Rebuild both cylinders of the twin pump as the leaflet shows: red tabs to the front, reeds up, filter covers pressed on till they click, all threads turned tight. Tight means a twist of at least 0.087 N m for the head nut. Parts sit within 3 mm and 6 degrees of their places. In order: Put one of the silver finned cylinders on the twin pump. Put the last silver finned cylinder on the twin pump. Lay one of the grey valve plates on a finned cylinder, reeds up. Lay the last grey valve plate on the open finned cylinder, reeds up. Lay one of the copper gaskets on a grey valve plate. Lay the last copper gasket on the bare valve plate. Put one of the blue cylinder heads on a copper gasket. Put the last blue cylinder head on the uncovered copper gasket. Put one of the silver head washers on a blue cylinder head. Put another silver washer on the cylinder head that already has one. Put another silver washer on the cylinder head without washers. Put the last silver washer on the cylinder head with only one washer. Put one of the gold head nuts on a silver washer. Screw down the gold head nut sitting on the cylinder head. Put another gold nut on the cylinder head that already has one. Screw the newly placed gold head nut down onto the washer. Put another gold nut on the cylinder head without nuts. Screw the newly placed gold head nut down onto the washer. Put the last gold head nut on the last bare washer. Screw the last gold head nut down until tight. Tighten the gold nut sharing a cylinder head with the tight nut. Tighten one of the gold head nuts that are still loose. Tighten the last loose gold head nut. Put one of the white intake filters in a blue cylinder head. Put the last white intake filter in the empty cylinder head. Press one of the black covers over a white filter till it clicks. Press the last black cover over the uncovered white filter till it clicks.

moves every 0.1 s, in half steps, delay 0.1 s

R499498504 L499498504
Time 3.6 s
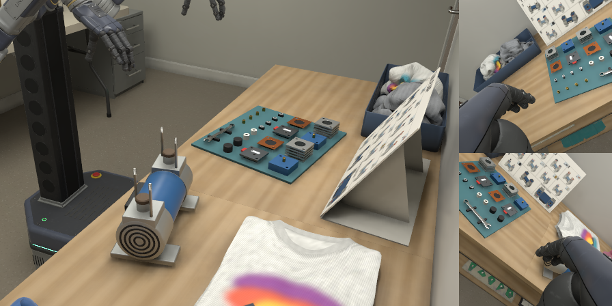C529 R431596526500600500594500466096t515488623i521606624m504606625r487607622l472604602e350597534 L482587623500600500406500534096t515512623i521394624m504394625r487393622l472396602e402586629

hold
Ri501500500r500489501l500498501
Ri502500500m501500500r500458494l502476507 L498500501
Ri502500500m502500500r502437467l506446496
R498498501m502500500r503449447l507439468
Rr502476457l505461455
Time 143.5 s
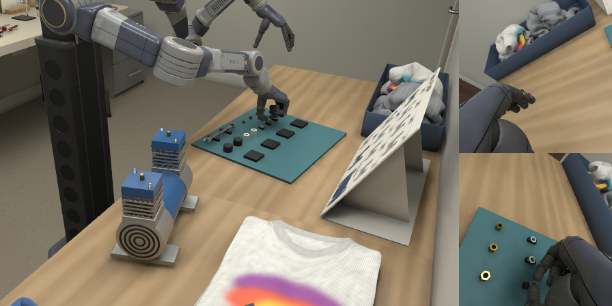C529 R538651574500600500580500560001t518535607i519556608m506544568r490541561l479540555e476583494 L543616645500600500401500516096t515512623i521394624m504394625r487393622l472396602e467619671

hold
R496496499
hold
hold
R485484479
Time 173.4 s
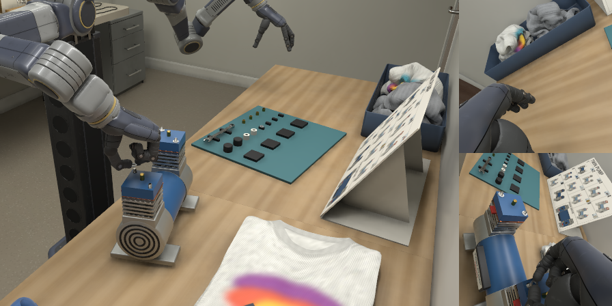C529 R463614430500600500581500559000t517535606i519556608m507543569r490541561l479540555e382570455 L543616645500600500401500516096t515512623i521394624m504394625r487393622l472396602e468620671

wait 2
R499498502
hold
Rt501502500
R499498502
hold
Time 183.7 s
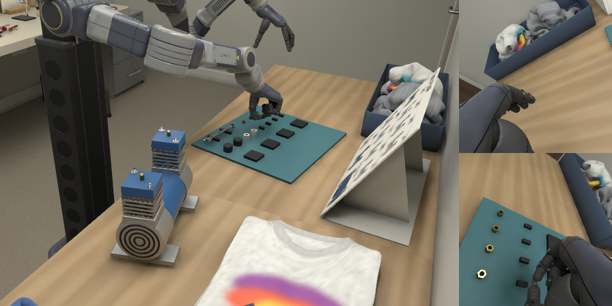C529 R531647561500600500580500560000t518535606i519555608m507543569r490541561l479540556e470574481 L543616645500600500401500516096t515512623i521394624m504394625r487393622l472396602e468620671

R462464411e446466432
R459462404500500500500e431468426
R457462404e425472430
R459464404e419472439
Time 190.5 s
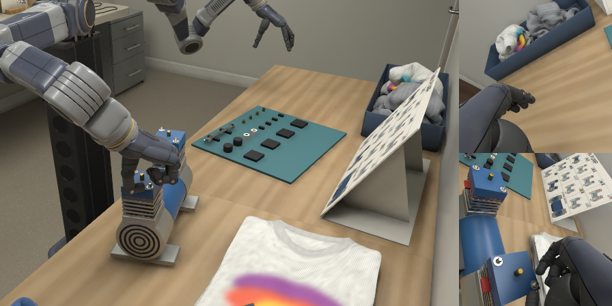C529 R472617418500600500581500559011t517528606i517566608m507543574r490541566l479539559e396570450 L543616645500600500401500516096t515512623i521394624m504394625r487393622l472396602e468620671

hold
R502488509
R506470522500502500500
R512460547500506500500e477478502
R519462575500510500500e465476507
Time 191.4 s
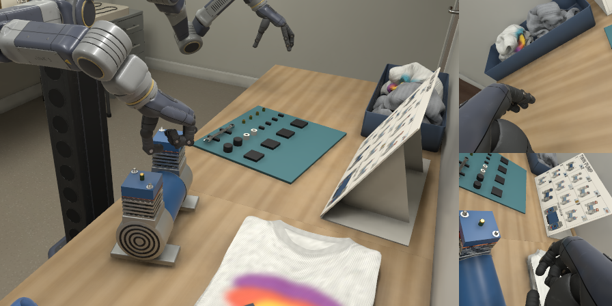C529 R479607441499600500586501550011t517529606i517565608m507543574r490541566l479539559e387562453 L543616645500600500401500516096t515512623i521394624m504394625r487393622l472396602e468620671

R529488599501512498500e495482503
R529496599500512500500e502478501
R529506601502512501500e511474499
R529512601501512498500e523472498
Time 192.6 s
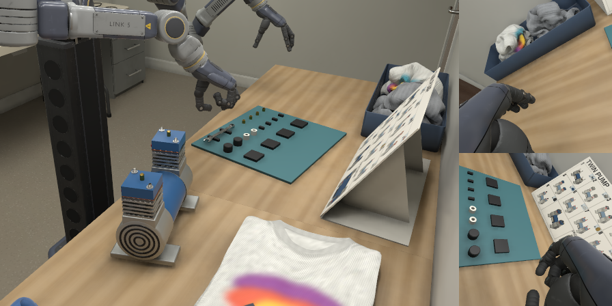C529 R500617505500600500597500526011t517529606i517565608m507543574r490541566l479539559e416556450 L543616645500600500401500516096t515512623i521394624m504394625r487393622l472396602e468620671

R529530595500514500500e615524518
R528530596501512498500e618526531
R529530595501512498500e618530546
R529530595501514498500e617532558
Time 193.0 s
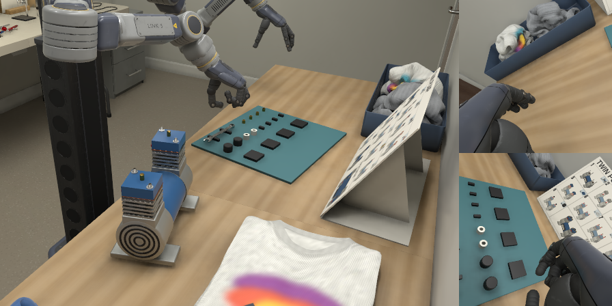C529 R506624526500600500599500516011t517529606i517565608m507543574r490541566l479539559e442562457 L543616645500600500401500516096t515512623i521394624m504394625r487393622l472396602e468620671

R529530595501514498500e610534569
R527530594500512500500e602532577 Le504500501
R527532594500512500500e591534586
R529530595501512498500e580530590
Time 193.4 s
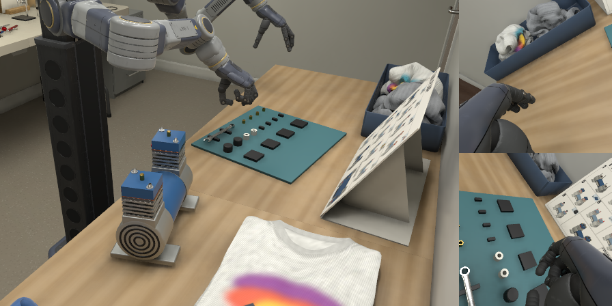C529 R513631547499600500600501507011t517529606i517565608m507543574r490541566l479539559e465569473 L543616645500600500401500516096t515512623i521394624m504394625r487393622l472396602e468620671

R527530594501512498500e570528595
R527530594500512500500e560528601
R527530594501512498500e549528602
R525530592501512498500e539526603
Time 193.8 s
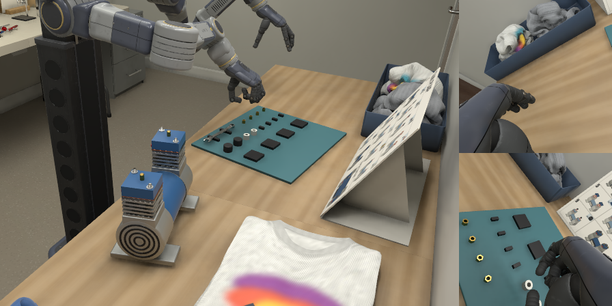C529 R521640571500600500600500496011t517529606i517565608m507543574r490541566l479539559e478575495 L543616645500600500401500516096t515512623i521394624m504394625r487393622l472396602e468620671

R521530576501510498500e526524590
R515530554501506498500e513518559
R505524528e505516535
hold
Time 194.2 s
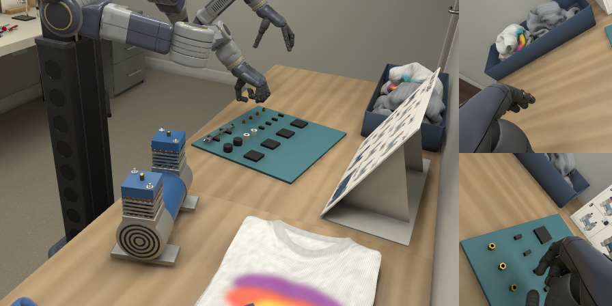C529 R524646583500600499600500491011t517529606i517565608m507543574r490541566l479539559e482579510 L543616645500600500401500516096t515512623i521394624m504394625r487393622l472396602e468620671

R498500499
hold
hold
hold
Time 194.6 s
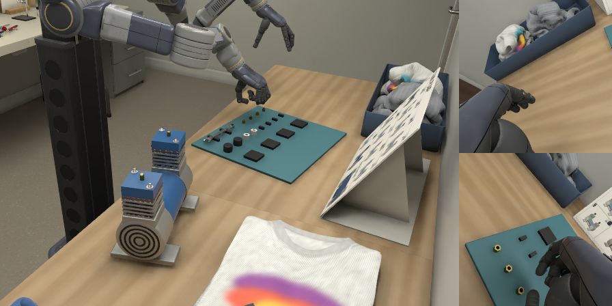C529 R525646584500600500600500491011t517529606i517565608m507543574r490541566l479539559e482580510 L543616645500600500401500516096t515512623i521394624m504394625r487393622l472396602e468620671

hold
hold
R497498497
hold
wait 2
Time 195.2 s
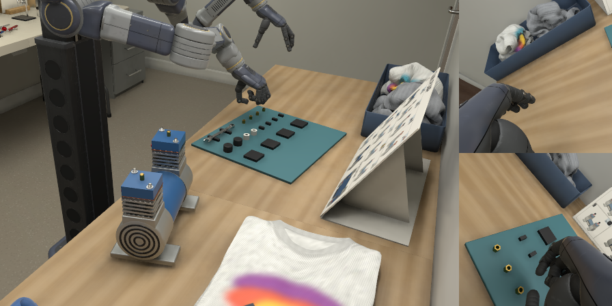C529 R525646583500600500600500491011t517529606i517565608m507543574r490541566l479539559e482580510 L543616645500600500401500516096t515512623i521394624m504394625r487393622l472396602e468620671

R498516499
R498534499
R498544499
R499544498e497520510
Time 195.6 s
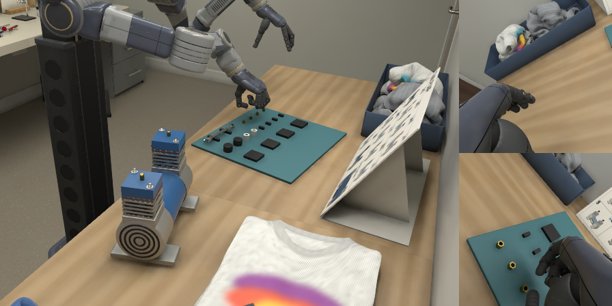C529 R525653584500600500600500491011t517529606i517565608m507543574r490541566l479539559e481583511 L543616645500600500401500516096t515512623i521394624m504394625r487393622l472396602e468620671

R497538497
R498530499
R498516499
hold
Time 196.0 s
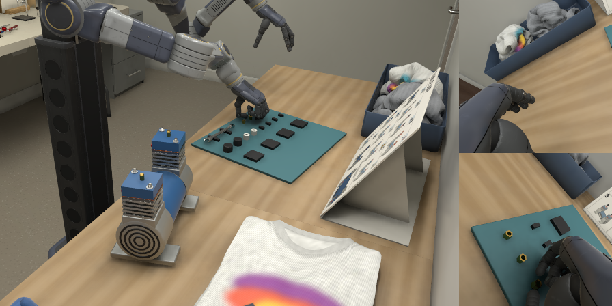C529 R525659583500600500600500491011t517529606i518565607m507543574r490541566l479539559e481586511 L543616645500600500401500516096t515512623i521394624m504394625r487393622l472396602e468620671

hold
Rt500503501i500497501
R496500499t500504501i500496501
hold
Rt501503500i501495500
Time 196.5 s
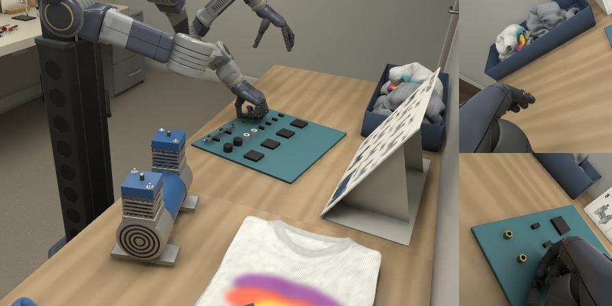C529 R525659583500600500600500491005t517532607i518561608m507543574r490541566l479539559e481586511 L543616645500600500401500516096t515512623i521394624m504394625r487393622l472396602e468620671

R496500499i501495500
Rt500502499i500495500
R498498499t500502500i500495500
Rt500501500i499500500
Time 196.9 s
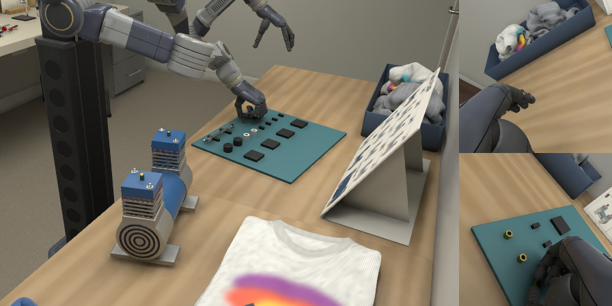C529 R525659583500600500600500491001t517534606i518556608m507543574r490541566l479539559e481586511 L543616645500600500401500516096t515512623i521394624m504394625r487393622l472396602e468620671

Rt500501499i500499499
R496500499t501503497i501497497m500500497r500500497l500500498
Rt501504497i501495497l501500497
Rt501505498i501494498m500500497
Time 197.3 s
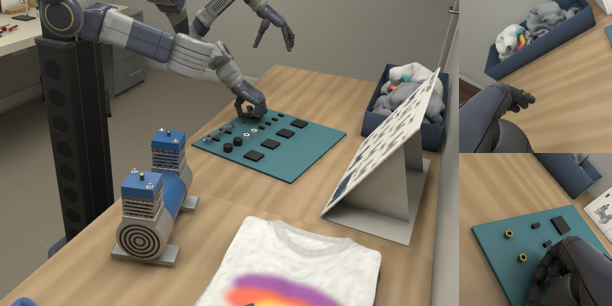C529 R524659583500600500600500491000t518535605i519556607m507543571r490541563l479539557e481586511 L543616645500600500401500516096t515512623i521394624m504394625r487393622l472396602e468620671

Rm500500497r500500497l501501497
Ri501495498m500500497
R498500499t500505498m500500497r500500497l500500498
Rm500500497r499500497l500500498
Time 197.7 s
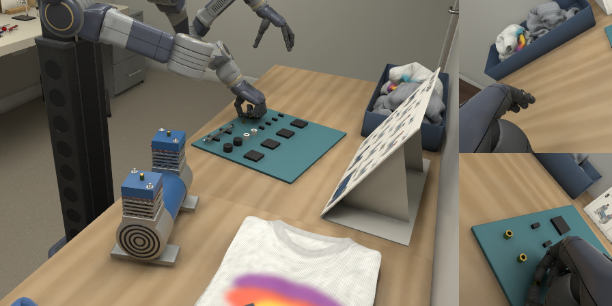C529 R525659583500600500600500491000t518534606i519556608m507543568r491541561l479540555e481586511 L543616645500600500401500516096t515512623i521394624m504394625r487393622l472396602e468620671

hold
Rm500500497r500501497l500501498
R498494499
R498488499
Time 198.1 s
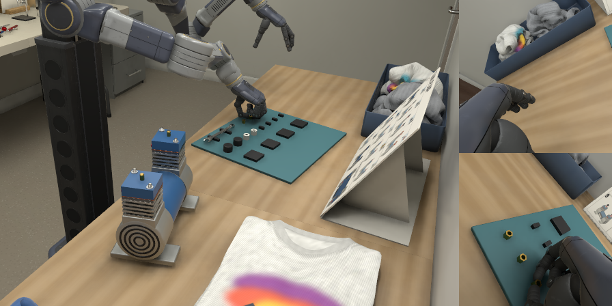C529 R525659583500600500600500491000t518535606i519556608m507543565r490541557l479540552e481586511 L543616645500600500401500516096t515512623i521394624m504394625r487393622l472396602e468620671

R498482499m500501498r499501499l500501499
R496478499
R499474498
R499472498500502500500m500501499r500501499l500501499
